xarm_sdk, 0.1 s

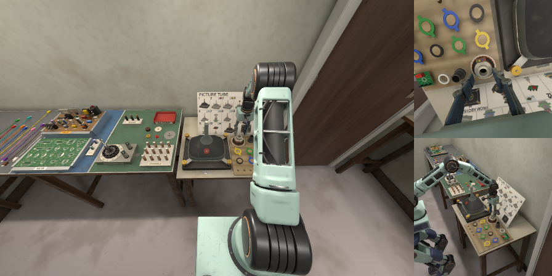R 619 -84 94, 0 0 -100, -6 100 0, 52. Base. Camera -2 135 752, 66 0 -75, 0 -100 0
arm.set_servo_cartesian([619.0, -84.3, 94.2, -180.0, -0.3, -176.5])
arm.set_gripper_position(323)
base.move(0.0, 0.0, 0.0)

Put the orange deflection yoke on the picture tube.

arm.set_servo_cartesian([619.0, -83.8, 84.2, -180.0, -0.3, -178.0])
base.move(-0.2, 0.0, 0.0)
